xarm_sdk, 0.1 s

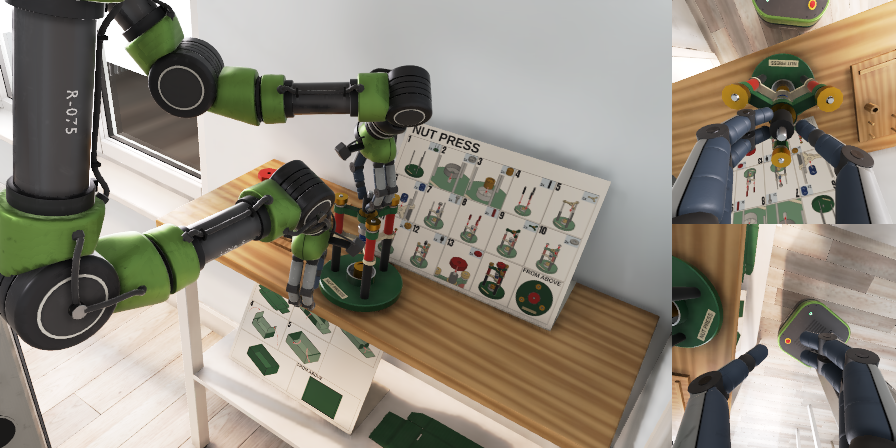R 372 -107 129, 0 0 -100, -74 -67 0, 35, tips 0 -26 145, 12 25 146, -12 25 146. L 553 -6 209, 0 0 -100, 1 100 0, 25, tips 0 22 145, 12 -20 147, -12 -20 147. Base. Camera -32 -770 770, 47 69 -55, 85 -52 7
right.set_servo_cartesian([371.6, -107.1, 128.6, 179.9, 0.2, -48.0])
right.set_gripper_position(234)
right.move_thumb(0.0, -26.4, 144.8)
right.move_index(11.5, 25.5, 146.2)
right.move_middle(-11.5, 25.4, 146.5)
left.set_servo_cartesian([553.2, -5.7, 208.7, 179.7, -0.1, 179.6])
left.set_gripper_position(168)
left.move_thumb(0.0, 21.6, 145.2)
left.move_index(11.5, -20.3, 146.8)
left.move_middle(-11.5, -20.5, 146.7)
base.move(0.0, 0.0, 0.0)

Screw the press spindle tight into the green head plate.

right.set_servo_cartesian([371.7, -107.0, 128.7, 179.9, 0.2, -48.0])
right.set_gripper_position(236)
right.move_thumb(0.0, -27.2, 144.7)
right.move_index(11.5, 26.1, 146.3)
right.move_middle(-11.5, 24.9, 146.4)
left.set_servo_cartesian([554.2, -6.4, 207.2, 179.7, -0.1, 179.6])
left.set_gripper_position(167)
left.move_thumb(0.0, 21.7, 145.1)
left.move_index(11.5, -20.8, 146.8)
left.move_middle(-11.5, -19.7, 146.6)
